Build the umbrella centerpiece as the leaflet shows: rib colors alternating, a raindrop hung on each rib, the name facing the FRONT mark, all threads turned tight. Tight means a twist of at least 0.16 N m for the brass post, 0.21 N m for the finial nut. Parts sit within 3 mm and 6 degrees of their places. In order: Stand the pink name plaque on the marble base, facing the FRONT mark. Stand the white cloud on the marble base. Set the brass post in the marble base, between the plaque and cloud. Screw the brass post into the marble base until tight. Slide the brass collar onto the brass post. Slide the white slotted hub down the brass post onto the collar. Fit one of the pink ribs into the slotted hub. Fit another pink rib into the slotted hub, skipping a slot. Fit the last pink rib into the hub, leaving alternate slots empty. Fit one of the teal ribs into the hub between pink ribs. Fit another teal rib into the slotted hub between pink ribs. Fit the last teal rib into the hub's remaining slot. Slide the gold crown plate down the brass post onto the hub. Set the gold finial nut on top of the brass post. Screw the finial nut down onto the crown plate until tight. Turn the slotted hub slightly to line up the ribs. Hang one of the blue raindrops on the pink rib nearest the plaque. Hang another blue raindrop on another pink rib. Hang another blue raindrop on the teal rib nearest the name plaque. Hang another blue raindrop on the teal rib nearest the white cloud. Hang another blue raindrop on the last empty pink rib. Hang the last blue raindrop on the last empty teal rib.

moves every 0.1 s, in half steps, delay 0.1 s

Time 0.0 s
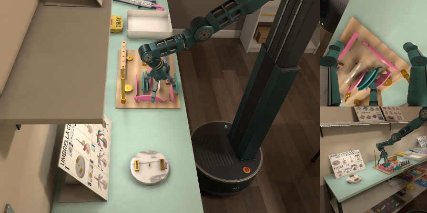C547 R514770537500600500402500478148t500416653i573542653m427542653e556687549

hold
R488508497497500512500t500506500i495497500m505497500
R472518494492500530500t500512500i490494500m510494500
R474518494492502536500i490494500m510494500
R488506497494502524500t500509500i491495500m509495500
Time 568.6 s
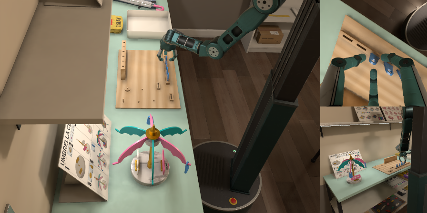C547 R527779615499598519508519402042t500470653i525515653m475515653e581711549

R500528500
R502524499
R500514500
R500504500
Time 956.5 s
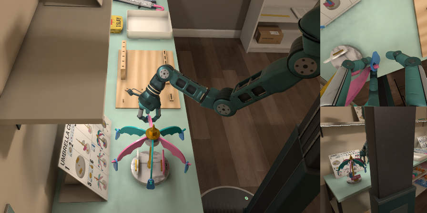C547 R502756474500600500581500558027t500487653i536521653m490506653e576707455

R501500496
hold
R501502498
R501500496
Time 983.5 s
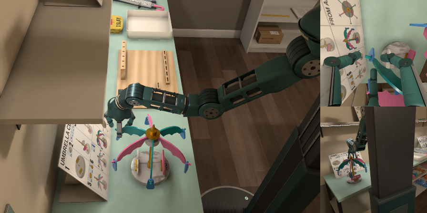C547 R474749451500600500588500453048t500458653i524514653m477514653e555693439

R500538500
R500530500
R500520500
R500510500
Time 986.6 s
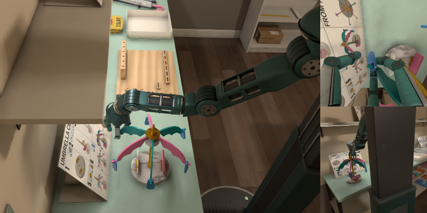C547 R472756452500600500588500452028t500458653i511506652m489506652e553691440

hold
R502500499
hold
R504500499
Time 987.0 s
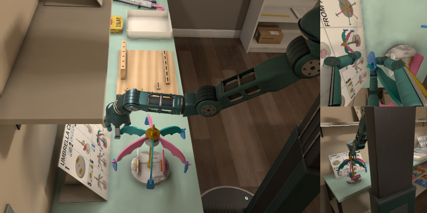C547 R472756452500600500588500452028t500458653i511506652m489506652e553691440

R503500497
R503500497
R501500498
R504500499
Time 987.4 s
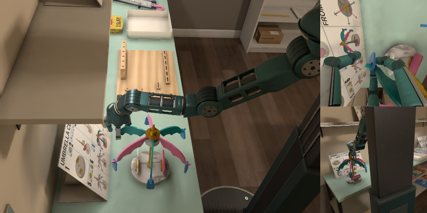C547 R472756452500600500588500452028t500458653i511506652m489506652e553691439

R506500498
hold
hold
hold
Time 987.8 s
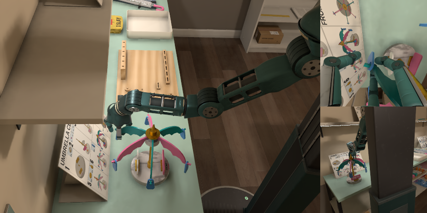C547 R473756452500600500588500453028t500458653i511506652m489506652e554692439

Ri508505499m492505499
hold
Ri509505500m491505500
Ri509505501m491505501
hold
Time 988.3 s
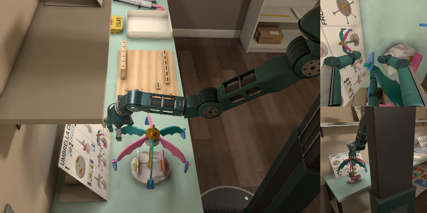C547 R473756452500600500588500453040t500458653i518511652m481511652e554692439

hold
hold
hold
hold
R500484500
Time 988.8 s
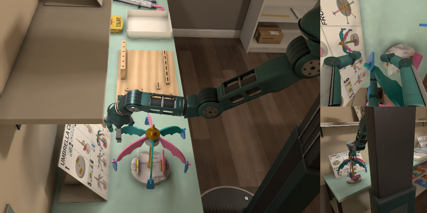C547 R473756452500600500588500453048t500457653i524514652m476514652e554692439

R500466500
R500444500
R501428498501500502500
R501410496495506518500
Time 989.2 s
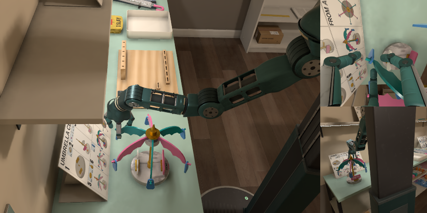C547 R473748452500600500588500452048t500457653i524514652m476514652e555693439

R504402493489512534500
R511392488475522549500
R517382480461532558500
R518378476445538560500
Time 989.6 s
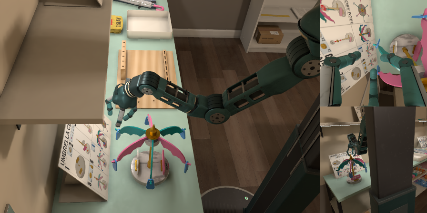C547 R473727449473596490580517442048t500457653i524514652m476514652e562700439

R516378470436538557500
R516382468427536549500
R516386464421534544500
R516394464417530537500
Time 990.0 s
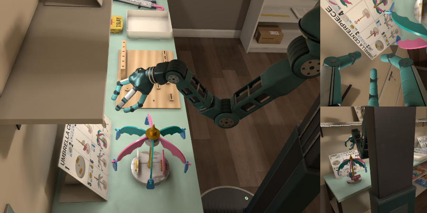C547 R476702442434567465555510417048t500457653i524514652m476514652e573707441

R518400461414526532500
R518408461411520524500
R520418461408518519500
R520430461408516513500
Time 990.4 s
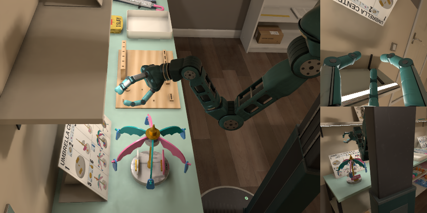C547 R479680434417524450541467415048t500457653i524514652m476514652e578710441

R519442459406514507500
R519452459406512501500
R521464458407510494500
R521476458407508488500
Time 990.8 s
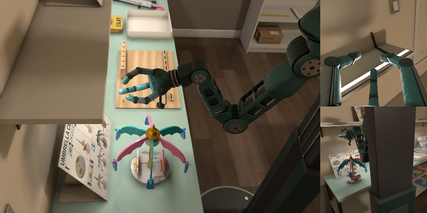C547 R483668426411489456535422449048t500457653i524514652m476514652e582712439

R523490460407508482500
R524504462409508475500
R524518462412508470500
R524532462414510463500
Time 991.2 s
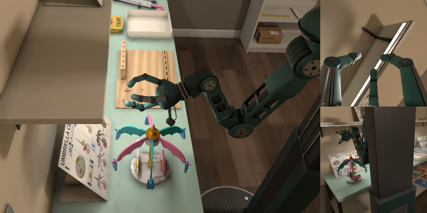C547 R488667418406478473521402506048t500457653i524514652m476514652e586714435

R526542461416510456500
R527556463421512451500
R525568465425514445500
R525582465430518440500
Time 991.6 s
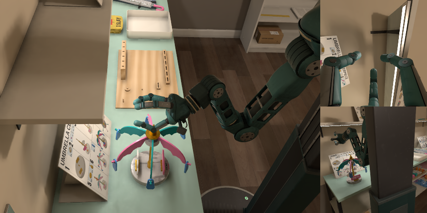C547 R493677411401498490495419559048t500457653i524514652m476514652e590715432

R526592467436520433500
R526600467443522429500
R524606468448524424500
R522612468457526419500
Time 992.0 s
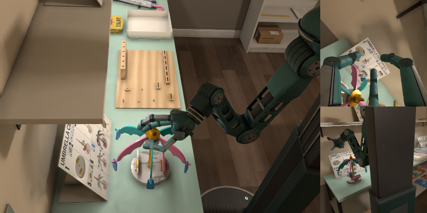C547 R499697404409541496478460589048t500457653i524514652m476514652e591716430

R522616470465528417500
R521616473472528414500
R518614476480530412500
R512606484489528415500
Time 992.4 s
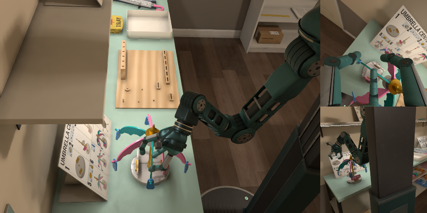C547 R504722398447585496483495598048t500457653i524514652m476514652e585713429

R504598493497526420500
R498574501500520437500
R497548503502514458500
R497524503502506479500
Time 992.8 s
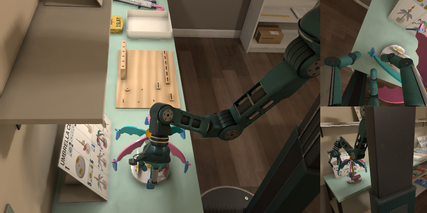C547 R506740396494600499500501600048t500457653i524514652m476514652e572706427

R499508502502502493500
hold
hold
R499508502
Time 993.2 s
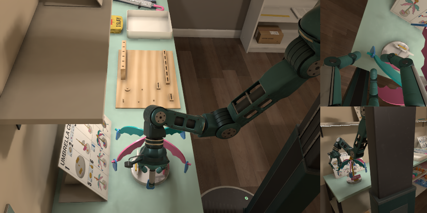C547 R506742397500600500502500600048t500457653i524514652m476514652e568704426

R497518505500502500500
R499524504
R500522500
R502528499
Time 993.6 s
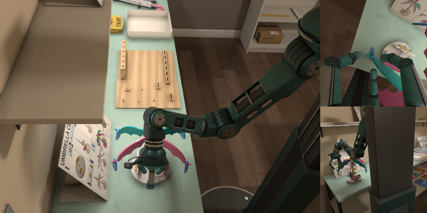C547 R506746397500600500503500600048t500457653i524514652m476514652e569705427

R500536500
R500540500
R498538501
R500530500
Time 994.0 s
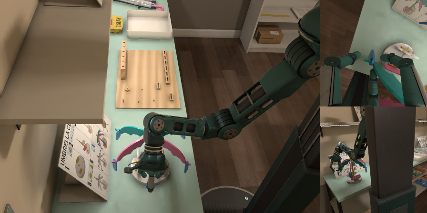C547 R506753397501600500503500600048t500457653i524514652m476514652e570705427

R500522500
R500510500
hold
hold
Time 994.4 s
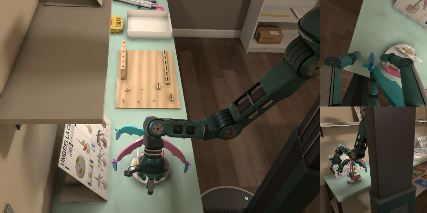C547 R506757397500600500503500600048t500457653i524514652m476514652e571706427

Ri492495500m509495500
Ri492496502m508496502
Ri492495501m508496501
Ri491495499m509495499
hold
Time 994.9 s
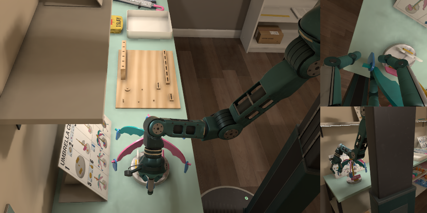C547 R506757397500600500503500600038t500457653i517510654m483510654e571706427

Rm505497499
hold
hold
hold
R501500498
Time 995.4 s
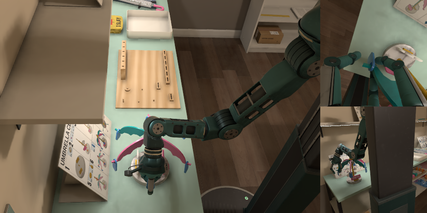C547 R506757397500600500502500600028t500458653i511506652m489506653e571706427

R500500494
R500500492
hold
hold
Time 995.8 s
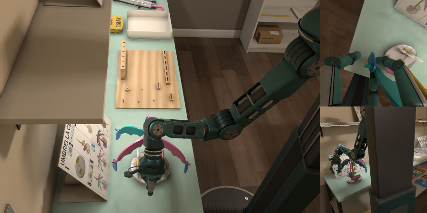C547 R506757396500600500503500600028t500458653i511506652m490506653e571706426

R499498498
hold
hold
hold
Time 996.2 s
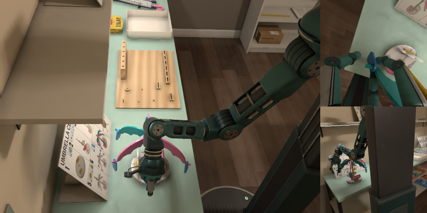C547 R506757396500600500503500600028t500458653i511506652m490506653e571706426

R501500496
R500498494
hold
R499498498
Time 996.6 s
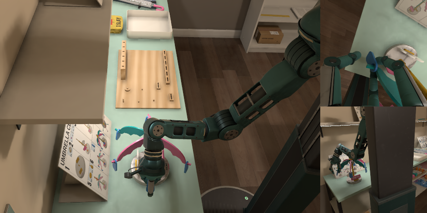C547 R506756395500600500502500600028t500458653i511506652m490506653e571706426

hold
hold
hold
hold
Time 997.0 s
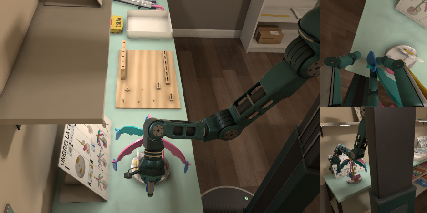C547 R506756395500600500502500600028t500458653i511506652m490506653e570706426

R501500502
R501500504
R501502504
R499502504
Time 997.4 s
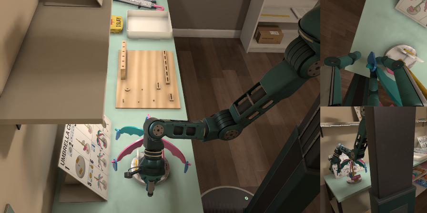C547 R506756395500600500503500600028t500458653i511506652m490506653e571706426

hold
R499500504
R502500506
hold
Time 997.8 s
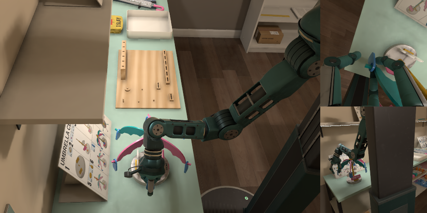C547 R506757396500600500503500600028t500458653i511506652m490506653e571706426

R501500502
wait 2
Ri508505499m492505499
hold
Ri509505500m492505500
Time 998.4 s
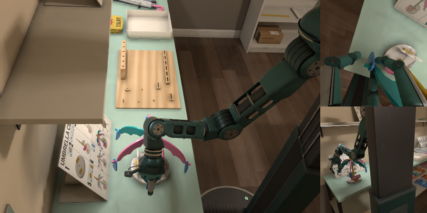C547 R506757397500600500502500600029t500458653i511507652m489507652e571706427

Ri508505501m491505501
hold
hold
hold
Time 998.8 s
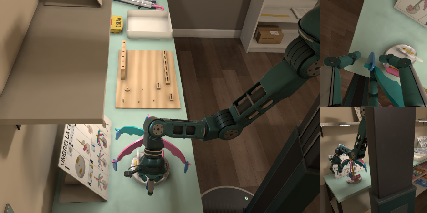C547 R506757397500600500502500600045t500457653i522513652m478513652e571706427

hold
hold
R500486500
R500472500
R500454500
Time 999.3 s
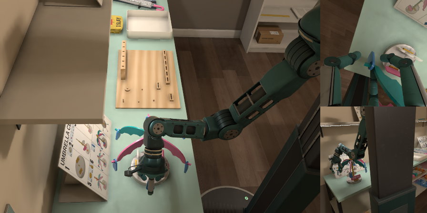C547 R506755397500600500502500600048t500457653i523513652m476514653e571706427

R502440499
R505420490
R513410480
R525414463500500500500
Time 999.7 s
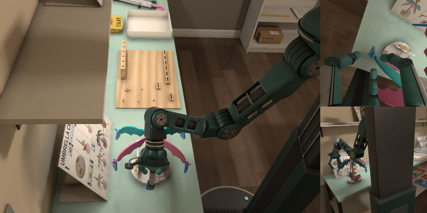C547 R507741395500600500503500600048t500457653i523513652m476514653e569705426

R532426453
R527446458
R519466473
R509486489
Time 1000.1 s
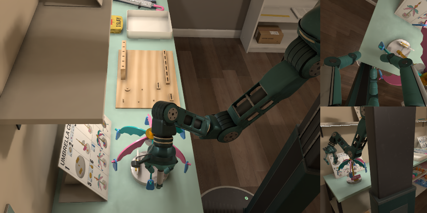C547 R512728387499600500503500600048t500457653i523513652m476514653e568703421

hold
hold
R500500500
Rt500489500i510506500m489506500
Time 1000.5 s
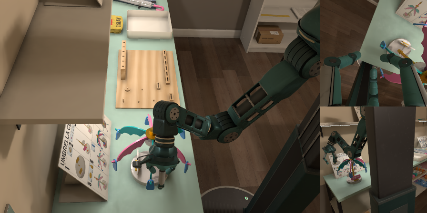C547 R513727387500600500503500600048t500457653i523513652m476514653e568703421

Rt500479500i516509502m484509502
Rt500485501i518511503m482511503
Rt500491501i518511501m482511501
Rt500494502i519511500m481511500
